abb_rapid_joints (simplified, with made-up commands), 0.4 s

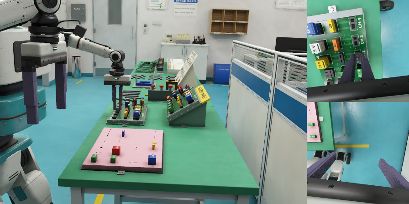R joints 111 66 -82 117 -69 110 -126, 360 -301 1061, 0 0 -100, 0 -100 0, 128. L joints 66 107 -81 110 92 -74 102, 277 546 852, 0 0 -100, -99 -16 0, 15. Torso joints 334. Base. Camera 753 -1013 1280, -18 96 -24, 98 19 3
T_ROB_R: MoveAbsJ [110.8,66.4,-82.1,116.6,-69.5,109.9,-125.6], v10, fine, tool0;
T_ROB_R: g_MoveTo 128.0;
T_ROB_L: MoveAbsJ [66.0,107.0,-80.9,110.1,91.8,-74.4,102.5], v10, fine, tool0;
T_ROB_L: g_MoveTo 15.4;
Set_torso [333.7];
Set_base [0.0,0.0,0.0];

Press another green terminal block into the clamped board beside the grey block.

T_ROB_R: MoveAbsJ [110.8,66.5,-82.1,116.7,-69.5,109.8,-125.6], v10, fine, tool0;
T_ROB_L: MoveAbsJ [66.2,107.1,-80.4,110.1,92.1,-75.2,102.3], v20, fine, tool0;
T_ROB_L: g_MoveTo 29.6;
